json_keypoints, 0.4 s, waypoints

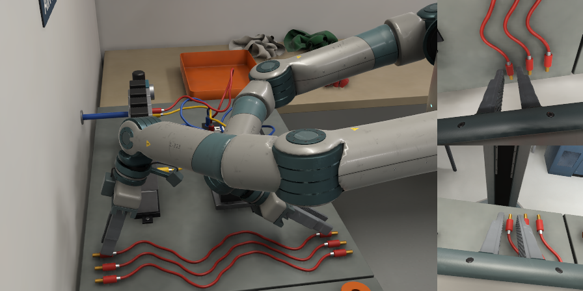R 394 110 876, -81 -11 -57, -13 99 0, 24. L 846 171 875, 34 4 -94, -13 99 0, 24. Base. Camera 628 1043 1583, -1 -88 -48, -100 1 0
{"right": {"points": [491.7, 122.6, 944.7, 397.1, 88.0, 876.0, 391.4, 131.6, 875.8]}, "left": {"points": [805.8, 165.5, 988.0, 843.1, 192.5, 875.0, 849.1, 148.6, 875.2]}, "base": [0.0, 0.0, 0.000]}

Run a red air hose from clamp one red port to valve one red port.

{"right": {"points": [490.4, 123.5, 925.1, 395.6, 88.8, 856.6, 389.9, 132.4, 856.6]}, "left": {"points": [806.1, 164.5, 967.3, 843.8, 191.7, 854.4, 849.7, 147.8, 854.5]}, "base": [-0.1, 0.0, 0.000]}
